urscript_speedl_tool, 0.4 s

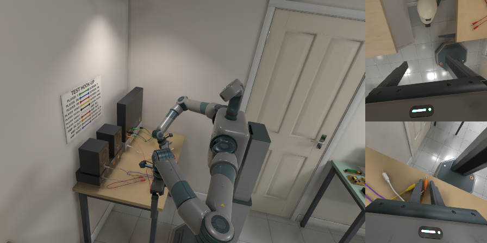R 66 1102 1465, 55 83 7, 13 0 -99, 24. L -9 803 716, 0 100 0, 16 0 99, 128. Base. Camera 1918, 6 46 89, 99 -13 0

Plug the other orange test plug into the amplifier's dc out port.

speedl(in_tool([-0.001, 0.000, -0.002, 0.00, 0.01, 0.00]), a=5) # right
rq_move(255) # right
speedl(in_tool([0.000, 0.000, 0.000, 0.00, 0.00, 0.00]), a=5) # left
rq_move(0) # left
set_base([0.000, 0.000, 0.000])
